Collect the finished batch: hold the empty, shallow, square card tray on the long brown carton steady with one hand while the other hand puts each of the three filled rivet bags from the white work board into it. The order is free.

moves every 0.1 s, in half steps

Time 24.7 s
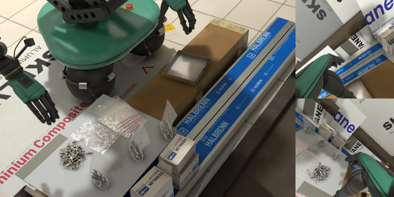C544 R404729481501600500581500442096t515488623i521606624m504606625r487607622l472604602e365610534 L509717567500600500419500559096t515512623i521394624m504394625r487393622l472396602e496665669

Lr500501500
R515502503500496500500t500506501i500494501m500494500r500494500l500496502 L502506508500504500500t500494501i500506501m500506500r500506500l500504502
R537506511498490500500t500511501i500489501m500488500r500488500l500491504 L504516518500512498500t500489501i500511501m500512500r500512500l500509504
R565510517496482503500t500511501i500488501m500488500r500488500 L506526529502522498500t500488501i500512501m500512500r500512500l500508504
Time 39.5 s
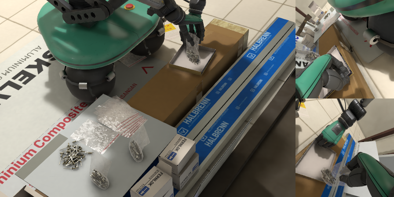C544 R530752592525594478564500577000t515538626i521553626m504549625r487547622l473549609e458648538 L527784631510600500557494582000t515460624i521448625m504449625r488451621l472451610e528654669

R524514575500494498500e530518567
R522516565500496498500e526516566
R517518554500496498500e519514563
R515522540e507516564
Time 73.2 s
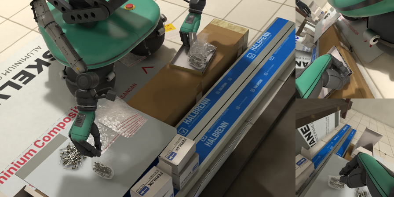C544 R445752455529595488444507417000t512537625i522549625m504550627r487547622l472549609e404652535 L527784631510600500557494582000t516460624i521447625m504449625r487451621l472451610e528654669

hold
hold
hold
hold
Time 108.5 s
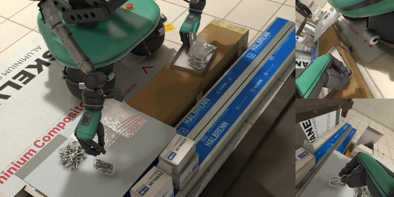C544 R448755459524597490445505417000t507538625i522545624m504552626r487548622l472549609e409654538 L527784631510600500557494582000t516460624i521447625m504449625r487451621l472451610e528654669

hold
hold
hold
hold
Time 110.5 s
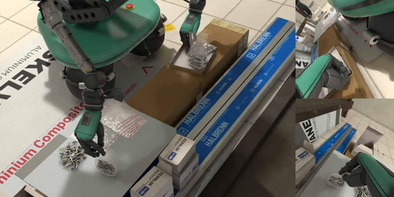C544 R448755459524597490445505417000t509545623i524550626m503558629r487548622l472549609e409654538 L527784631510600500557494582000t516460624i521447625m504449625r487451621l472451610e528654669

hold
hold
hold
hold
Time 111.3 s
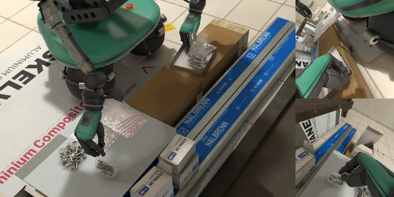C544 R448755459524597490445505417000t511543624i524551626m503556628r487548622l472549609e409654538 L527784631510600500557494582000t516460624i521447625m504449625r487451621l472451610e528654669

R501526504
R503530505
R503524504
R501514504
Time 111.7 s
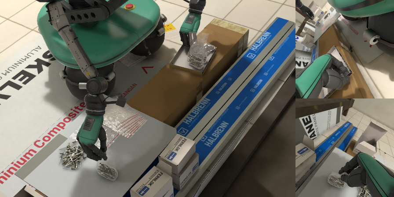C544 R448762460524597490445505417000t512542624i524551626m503555628r487548622l472549609e415656537 L527784631510600500557494582000t516460624i521447625m504449625r487451621l472451610e528654669

hold
hold
hold
hold
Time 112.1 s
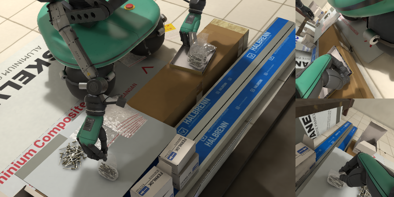C544 R448762460524597490445505417000t514539625i524551626m504551626r487548622l472549609e416656538 L527784631510600500557494582000t516460624i521447625m504449625r487451621l472451610e528654669

R500498500
hold
hold
Rt506523492
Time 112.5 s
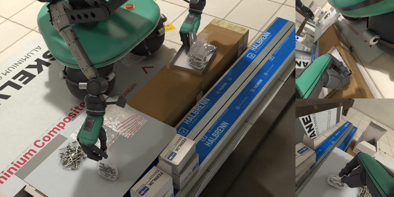C544 R448762460524597490445505417000t508538625i522544623m504554627r487548622l472549609e416656537 L527784631510600500557494582000t516460624i521447625m504449625r487451621l472451610e528654669

hold
hold
hold
hold
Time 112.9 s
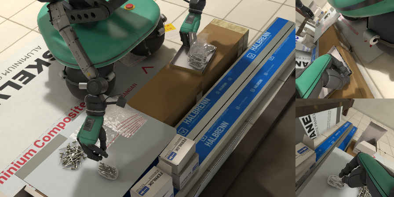C544 R448762460524597490445505417000t506538625i521542623m504554627r487548622l472549609e416656537 L527784631510600500557494582000t516460624i521447625m504449625r487451621l472451610e528654669

Rt510519494i499499499m500492496r500501500l500501500
Rt510508497i500508502m500499497r500507500l499506500
Rt509496500i501516503m500508499r500517502l499513501
Rt508492500i500516502m500510499r500512500l500515500
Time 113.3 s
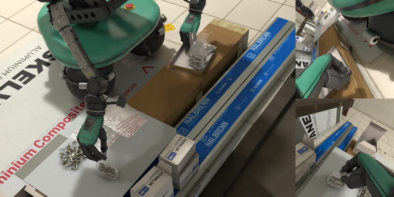C544 R448762460524597490445505417003t513538624i522554625m504558626r487558623l471558610e416656537 L527784631510600500557494582000t516460624i521447625m504449625r487451621l472451610e528654669

Rt506489501i499516501m500509499l501509500
Rt501493500i499508500m500504499r500503498l501505499
Rt500498500i500502500
Rm500499500r500502500
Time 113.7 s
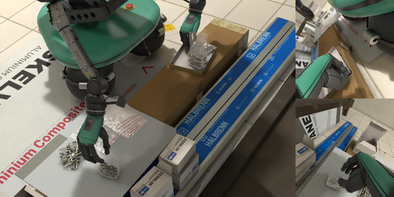C544 R448762460524597490445505417020t516530624i521564626m504564625r487563621l472565609e416656537 L527784631510600500557494582000t516460624i521447625m504449625r487451621l472451610e528654669

R503510505498500498500i500499500
R506524511493500497500t500501500i500498500m500500501
R509530512493500497500t500505500i500495500m500495500r500495500l500496500
R508528509495500497500t500505499i500496499m500499500r500493500l500494500
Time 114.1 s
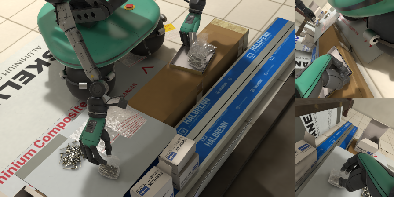C544 R450767461526596487445503417013t515533624i521560626m504561626r487561622l472564609e422657538 L527784631510600500557494582000t516460624i521447625m504449625r487451621l472451610e528654669

R504518507t500502500i500497500m500497500r500497500l500498500
R501506506t500502499i500497499m500499499r500496500l500495500
Rt500506498i499495499m500497499r500496500l500495500
Rt501512496i499493497m500496498
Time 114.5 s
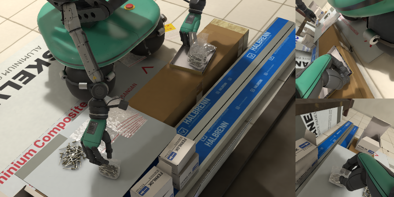C544 R450769462526596486445503417005t516538623i521556625m504559625r487556622l472557609e428656537 L527784631510600500557494582000t516460624i521447625m504449625r487451621l472451610e528654669

Rt501511497i499494498
Rr500499500
Rr500499500
Rt502507497i500494498m500498500r500498500l500499500
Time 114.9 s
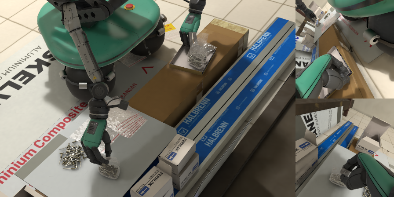C544 R450769462526596486445503417001t514541622i520556625m504557624r487554622l472556609e428656537 L527784631510600500557494582000t516460624i521447625m504449625r487451621l472451610e528654669

hold
Rt502507498l500498500
hold
Rt502508498
Ri500493498m500498500r500499500
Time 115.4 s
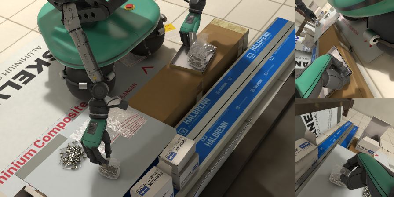C544 R450769462526596486445503417000t515541622i521556625m504556624r487552622l472554609e428656537 L527784631510600500557494582000t516460624i521447625m504449625r487451621l472451610e528654669

Rt502508497m500498499
Ri499492497l500499500
Rm500498499r500499500
Ri499494498
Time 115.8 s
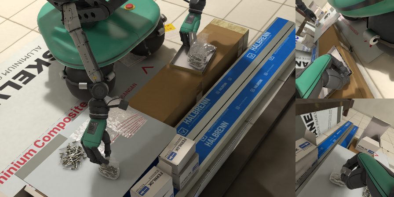C544 R450769462526596486445503417000t515544621i521556625m504555624r487551622l472553609e428656537 L527784631510600500557494582000t516460624i521447625m504449625r487451621l472451610e528654669

hold
hold
hold
hold
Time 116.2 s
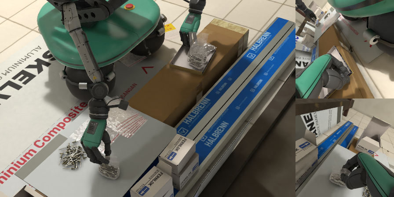C544 R450769462526596486445503417000t515543622i521557626m504555624r487551622l472553609e428656537 L527784631510600500557494582000t516460624i521447625m504449625r487451621l472451610e528654669

hold
hold
hold
hold
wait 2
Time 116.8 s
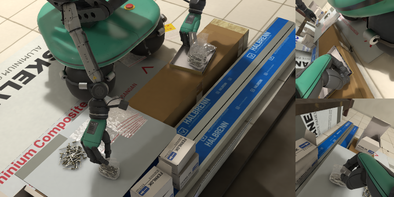C544 R450769462526596486445503417000t515543622i521558626m504555624r487551622l472553609e428656537 L527784631510600500557494582000t516460624i521447625m504449625r487451621l472451610e528654669

hold
hold
hold
hold
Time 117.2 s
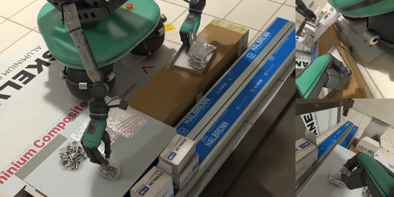C544 R450769462526596486445503417000t515543621i521558626m504555624r487551622l472553609e428656537 L527784631510600500557494582000t516460624i521447625m504449625r487451621l472451610e528654669

hold
hold
Rt502507498
hold
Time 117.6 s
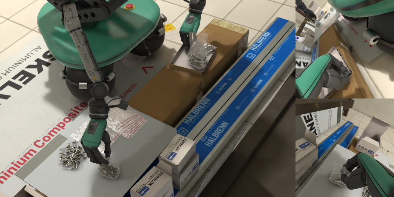C544 R450769462526596486445503417000t514543622i521558626m504555624r487551622l472553609e428656537 L527784631510600500557494582000t516460624i521447625m504449625r487451621l472451610e528654669

hold
hold
hold
hold
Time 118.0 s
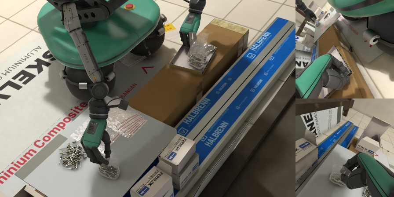C544 R450769462526596486445503417000t515543622i521557626m504555624r487551622l472553609e428656537 L527784631510600500557494582000t516460624i521447625m504449625r487451621l472451610e528654669

hold
hold
Ri500493498
hold
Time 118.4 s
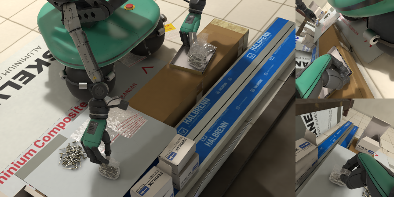C544 R450769462526596486445503417000t515542623i521556625m504555624r487551622l472553609e428656537 L527784631510600500557494582000t516460624i521447625m504449625r487451621l472451610e528654669

Rt501509497m501498500l500499500
Rr500499500
Ri499491496
Rm500496499
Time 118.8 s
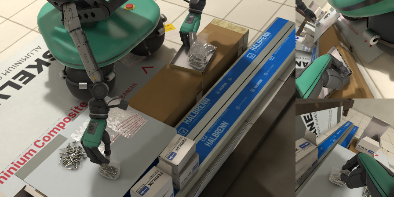C544 R450769462526596486445503417000t515544622i521553625m504556625r487550622l472552609e428656537 L527784631510600500557494582000t516460624i521447625m504449625r487451621l472451610e528654669

Rr500499500l501499500
hold
Ri499490497
Rt502510497
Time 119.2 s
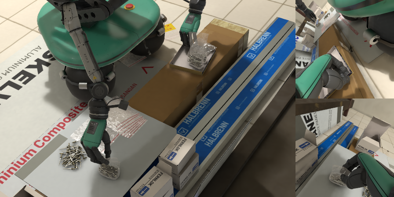C544 R450769462526596486445503417000t514542623i521556626m504554625r487549622l473551609e428656537 L527784631510600500557494582000t516460624i521447625m504449625r487451621l472451610e528654669

hold
Ri499490496
Rt503511496i499489496m500497498r500499500l500499500
hold
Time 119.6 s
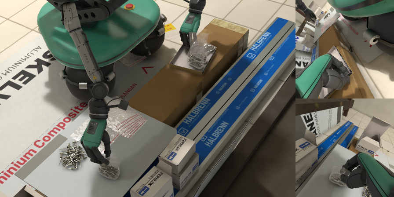C544 R450769462526596486445503417000t514542623i522556626m504554625r487549622l473551609e428656537 L527784631510600500557494582000t516460624i521447625m504449625r487451621l472451610e528654669

hold
R500496500
R500480498
R498460498502500500500
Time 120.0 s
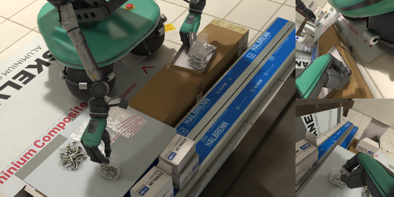C544 R450766461526596487445503417000t514542623i522556626m504554625r487548622l473550609e425657538 L527784631509600500557495582000t516460624i521447625m504449625r487451621l472451610e528654669

R496446501504500499500
R500442500504498499500
R502448500
R502456500502498500500
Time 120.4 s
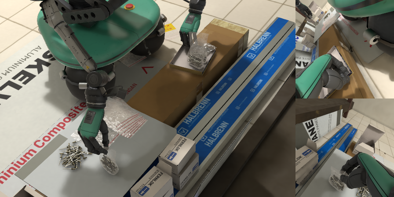C544 R450755462526596489446505416000t514540624i522554626m504554625r487548622l473550609e409656540 L527784631510600500557495582000t516460624i521447625m504449625r487451621l472451610e528654669

R500474500502500500500
hold
hold
R500498500
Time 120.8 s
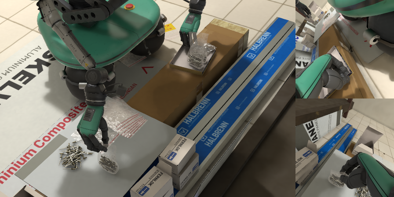C544 R450753462526596490446506416000t513540624i522553625m504554624r487548622l473550609e406655540 L527784631510600500557494582000t516460624i521447625m504449625r487451621l472451610e528654669

hold
hold
hold
hold
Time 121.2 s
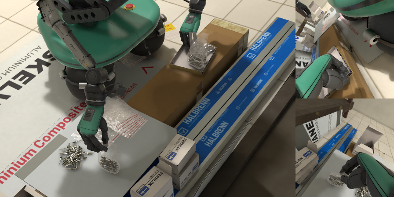C544 R450753462526596490446506416000t512540624i521552625m504555625r487548622l473550609e406655540 L527784631510600500557494582000t516460624i521447625m504449625r487451621l472451610e528654669

hold
Re500496492
Re498488480
Re496482470
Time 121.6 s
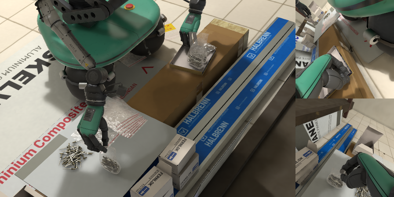C544 R450753462526596490446506416000t514544622i522557627m504555625r487548622l473550609e406654539 L527784631510600500557494582000t516460624i521447625m504449625r487451621l472451610e528654669

R500496500e495480466
Re497478466
Re501478467
Re503478467
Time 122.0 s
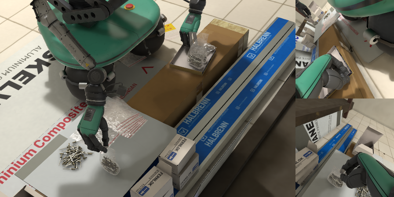C544 R450753462526596490446506416000t515543623i522556626m504553624r487548622l473550609e405649532 L527784631510600500557494582000t516460624i521447625m504449625r487451621l472451610e528654668

R498498500e506480468
R501498506e505484474
R511496522502498500500e500492490
R521496543504498499500e495500503
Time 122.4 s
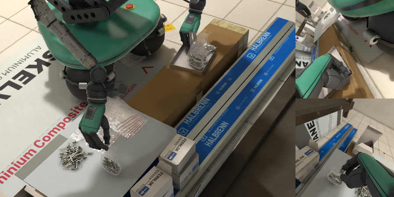C544 R452753465526596491446506416000t515542623i522556626m504553624r487548622l473550609e404646527 L527784631510600500557494582000t516460624i521447625m504449625r487451621l472451610e528654669

R532496563504498499500e492504510
R539498578506498499500e492508512
R545496587506498499500e495512515
R546496593506498499500e500514518
